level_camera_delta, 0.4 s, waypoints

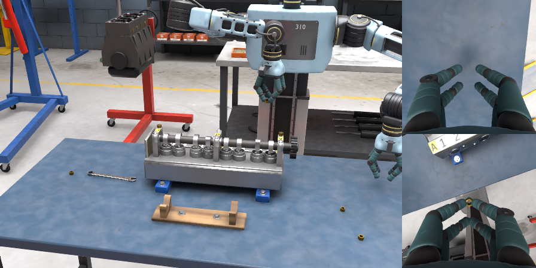R 229 493 1393, -1 100 0, -87 -1 50, 7, tips 19 -11 130, 19 12 130, -19 6 127, -19 -5 128. L 560 661 1161, -1 100 -1, 91 1 -41, 22, tips 19 19 131, 19 -19 131, -19 -19 131, -19 19 131. Base. Camera 1516, 0 41 91, 100 1 0

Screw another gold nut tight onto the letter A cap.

R495502496500500499493t500513494i500478488m500486492r500515492 L496501497500500499499t500500500i500500500m500500500r500500500 B567446501
